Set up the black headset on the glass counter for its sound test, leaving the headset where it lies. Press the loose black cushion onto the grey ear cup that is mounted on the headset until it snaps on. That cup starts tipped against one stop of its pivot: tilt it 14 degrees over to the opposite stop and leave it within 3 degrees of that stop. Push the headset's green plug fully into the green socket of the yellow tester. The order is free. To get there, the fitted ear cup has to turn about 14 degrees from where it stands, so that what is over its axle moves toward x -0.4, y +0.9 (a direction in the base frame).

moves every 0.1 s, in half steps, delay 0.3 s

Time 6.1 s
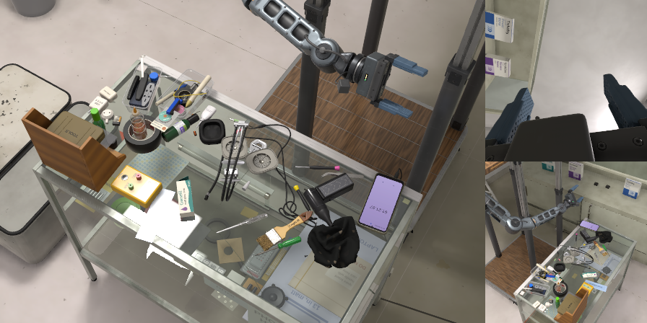C557 R577793475571490430524410536094e487793591

R328518513510538536500e445520568
R348526529510528548500e442508564
R360534539512522552500e442500562
R372538549514516554500e446494562
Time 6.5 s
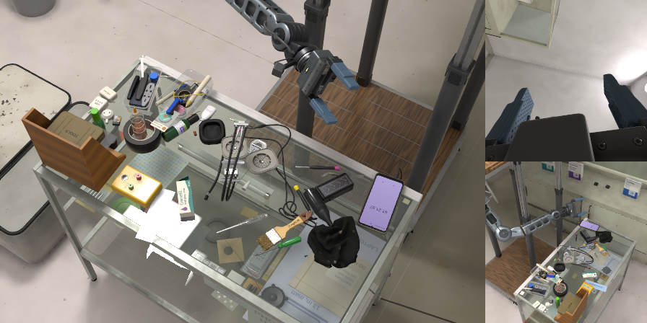C557 R539793471541502409541411517094e478799603

R382538557516510552500e450492564
R392538563518508550500e454492562
R404536565518504546500e460494560
R413534569520502544500e464494560
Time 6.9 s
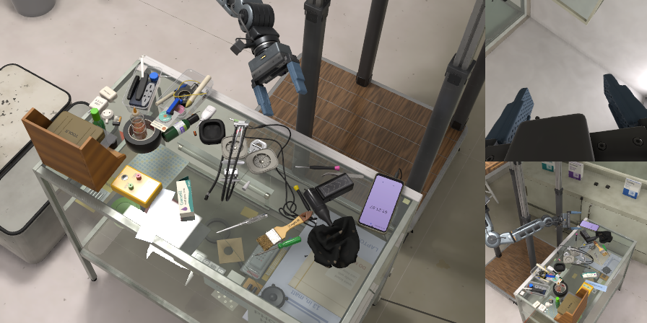C557 R509801481523523406573432501094e466800617

R421534571520500540500e468492558
R429532571520498536500e472492556
R439528570520496532500e476494552
R449524566520496528500e482494546
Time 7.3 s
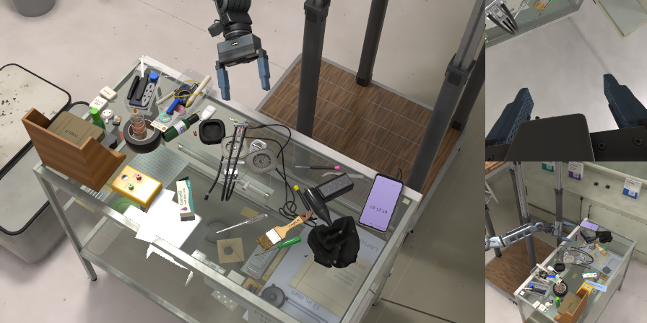C557 R489810495509542410591460491094e458799631

R456522562520494524500e486494542
R464518556518494522500e488494538
R470516548514494518500e490496532
R476512542512496514500e492496528
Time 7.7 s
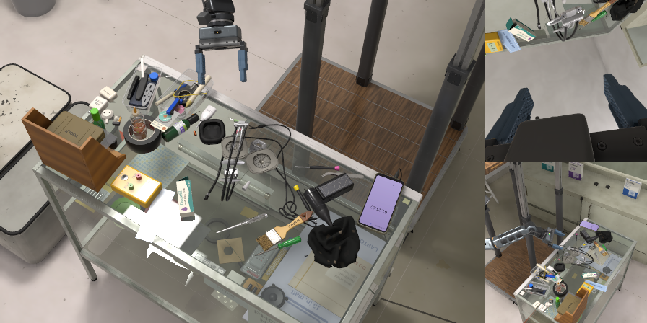C557 R474817512500558418598485490094e452798645

R482510534510496512500e494496522
R490506526508496508500e496498516
R494504518506498506500e496500510
R498500508e498498504
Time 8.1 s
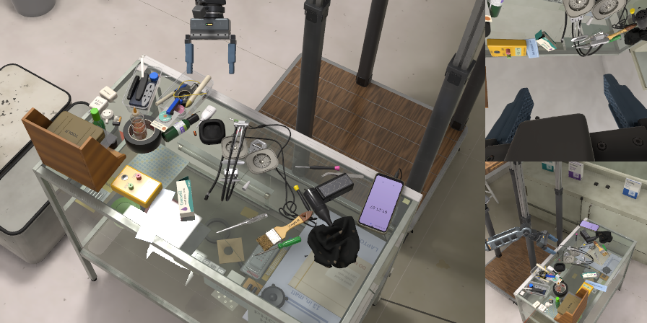C557 R469820521496564424600496492094e451797651

Re500498502
hold
hold
R502496502
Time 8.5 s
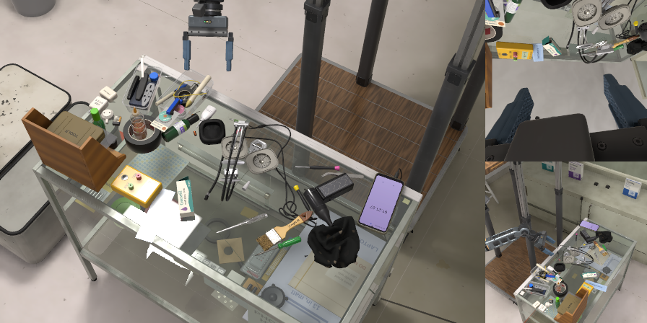C557 R467822524495567426600500493094e450797653

R502502500
R504520494500498500500e490488498
R504544488498494500500e480474494
R502564484498492500500e480470490
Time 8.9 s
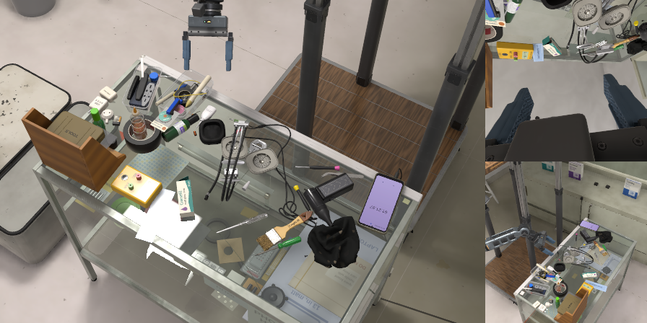C557 R467822524495567426600500493094e450797654

R504578480498492500500e482470480
R504584478498492500500e492484476
R504584480498492500500e498490472
R504582480498492500500e502494468
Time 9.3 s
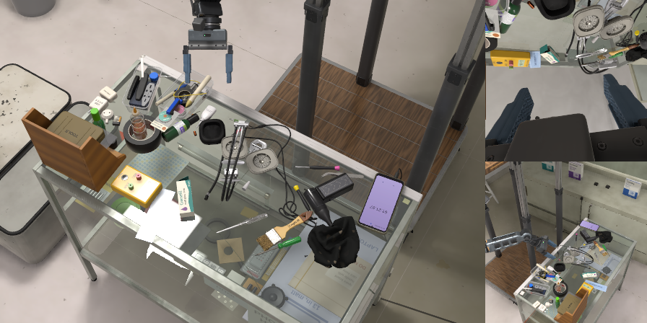C557 R467836520499566425600500498094e446791651

R502566484498492500500e506500472
R504550488498494500500e502496474
R504530492e498488478
R502512498e498490488
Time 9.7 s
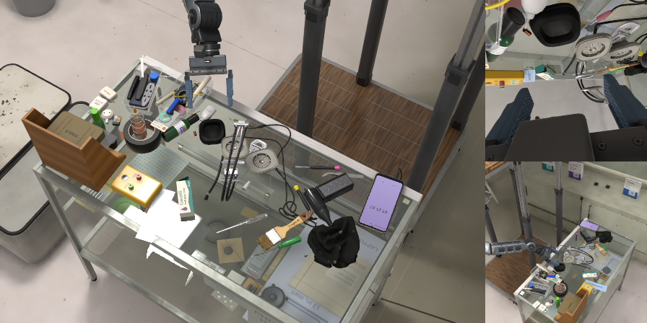C557 R467853516504565424600500504094e447790644

R502500500e500496498
hold
hold
hold
